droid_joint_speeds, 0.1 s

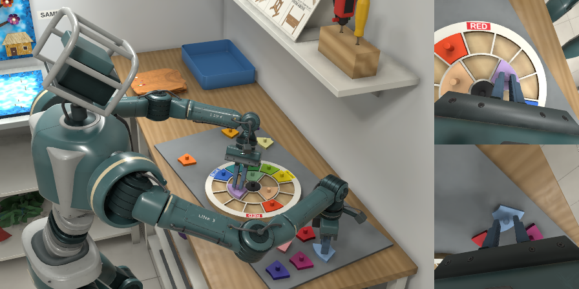R joints 62 41 -54 60 -116 93 53, 568 -379 40, 0 1 -100, -66 -75 -1, 28. L joints 78 0 -87 43 -75 90 -98, 510 -26 56, -37 -25 -89, -64 76 6, 11. Torso joints 370. Base. Camera -363 -1215 1179, 46 70 -55, 84 -55 1

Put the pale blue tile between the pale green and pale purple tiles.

[-0.02, -0.02, -0.01, -0.03, -0.01, -0.03, -0.01, 0.74, 0.00, -0.08, 0.00, -0.18, 0.00, 0.02, -0.09, 1.00, 0.000, 0.000, 0.000, 0.00]
